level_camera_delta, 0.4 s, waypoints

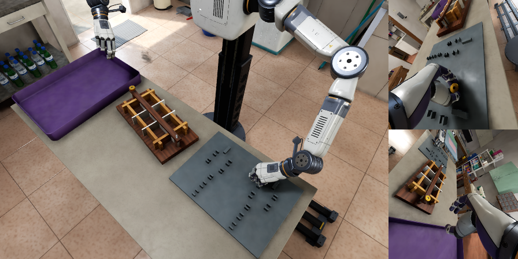R -389 652 905, -22 94 -27, 50 -13 -86, 37, tips 15 21 124, 24 73 125, 6 73 125, -10 40 66, -21 39 60. L 256 879 407, -1 100 0, 98 1 -19, 20, tips 15 -30 124, 24 -64 125, 6 -66 125, -10 -40 61, -21 -40 55. Base. Camera 905, -1 80 60, 100 1 0

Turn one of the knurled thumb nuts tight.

R522516483511466500501t500500500i500500500m500499500r500500500l501500499 L498477501500497500485t501491498i499504499m500505499r500500497l500499497 B500500500
